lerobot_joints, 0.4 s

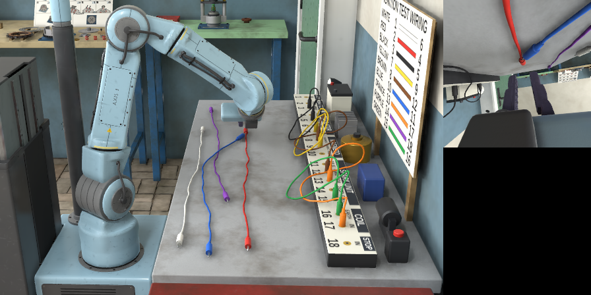R joints -54 9 -46 120 40 77 41, 416 220 47, -2 74 -68, -100 -3 0, 20. Torso joints 276. Base. Camera 412 -1302 597, -5 92 -38, 100 4 -1
{"j1.pos": -53.6, "j2.pos": 8.8, "j3.pos": -45.7, "j4.pos": 119.7, "j5.pos": 40.1, "j6.pos": 76.9, "j7.pos": 41.5, "grip.pos": 28, "t1.pos": 276.1, "forward.pos": 0.0, "left.pos": 0.0, "turn_left.pos": 0.0}

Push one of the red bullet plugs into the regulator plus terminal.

{"j1.pos": -54.6, "j2.pos": 12.3, "j3.pos": -43.2, "j4.pos": 120.9, "j5.pos": 45.5, "j6.pos": 74.6, "j7.pos": 38.6, "grip.pos": 28, "t1.pos": 276.1, "forward.pos": 0.0, "left.pos": 0.1, "turn_left.pos": 0.0}
